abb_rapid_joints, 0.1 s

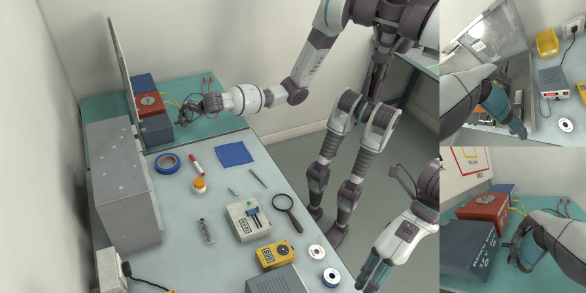R joints 9 13 20 98 -32 -82 111, 528 -642 38, 48 -28 -83, -51 -86 -1, 0, tips 24 45 134, 28 69 137, 9 56 78. L joints 45 38 -14 96 38 -87 14, 755 393 320, 0 0 -100, -100 0 0, 119, tips 21 13 152, 30 -130 154, 6 -130 154. Torso joints 569. Base. Camera 1286 408 1088, -51 -52 -69, -70 71 -2
T_ROB_R: MoveAbsJ [8.5,12.6,20.3,98.3,-31.7,-82.3,111.5], vmax, fine, tool0;
T_ROB_R: g_MoveTo 0.0;
T_ROB_R: Set_thumb [24.2,44.7,134.2];
T_ROB_R: Set_index [27.6,68.6,136.7];
T_ROB_R: Set_middle [8.8,55.8,78.1];
T_ROB_L: MoveAbsJ [44.7,38.4,-13.7,95.8,37.5,-87.3,14.4], vmax, fine, tool0;
T_ROB_L: g_MoveTo 119.0;
T_ROB_L: Set_thumb [21.4,13.5,151.9];
T_ROB_L: Set_index [29.9,-129.6,153.6];
T_ROB_L: Set_middle [5.8,-130.1,154.5];
Set_torso [568.8];
Set_base [0.0,0.0,0.0];

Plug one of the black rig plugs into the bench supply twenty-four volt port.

T_ROB_R: MoveAbsJ [8.5,12.6,20.3,98.1,-32.0,-81.8,111.9], vmax, fine, tool0;
T_ROB_R: Set_thumb [24.4,50.6,131.8];
T_ROB_R: Set_index [28.6,62.4,133.5];
T_ROB_R: Set_middle [8.8,55.8,78.0];
T_ROB_L: Set_index [30.0,-129.5,153.6];
